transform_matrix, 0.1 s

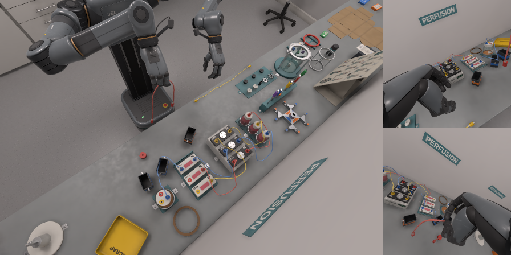R 577 -67 1217, 1 0 -100, 97 -26 1, 0, tips 18 37 108, 24 50 110, 6 44 65, -13 42 58. L 540 201 1070, 0 -31 -95, -100 0 0, 32, tips 17 -22 123, 26 -71 124, 6 -71 124, -13 -40 67. Base. Camera 972 -241 1780, -30 27 -92, 56 83 6
right matrix: 0.257 0.966 0.010 0.577 0.966 -0.257 -0.001 -0.067 0.002 0.010 -1.000 1.217; gripper: 0.000; thumb: 0.018 0.037 0.108; index: 0.024 0.050 0.110; middle: 0.006 0.044 0.065; ring: -0.013 0.042 0.058
left matrix: -0.001 -1.000 -0.004 0.540 -0.952 0.002 -0.307 0.201 0.307 0.004 -0.952 1.070; gripper: 0.032; thumb: 0.017 -0.022 0.123; index: 0.026 -0.071 0.124; middle: 0.006 -0.071 0.124; ring: -0.013 -0.040 0.067
base: 0.000 0.000 0.000

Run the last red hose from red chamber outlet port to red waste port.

right matrix: 0.266 0.964 0.010 0.580 0.964 -0.265 -0.003 -0.074 0.000 0.010 -1.000 1.233; thumb: 0.018 0.042 0.106; index: 0.023 0.044 0.106
left matrix: -0.001 -1.000 -0.006 0.539 -0.952 0.003 -0.308 0.198 0.308 0.005 -0.952 1.068; gripper: 0.033; thumb: 0.017 -0.021 0.124; index: 0.026 -0.072 0.124
base: 0.000 0.000 0.001
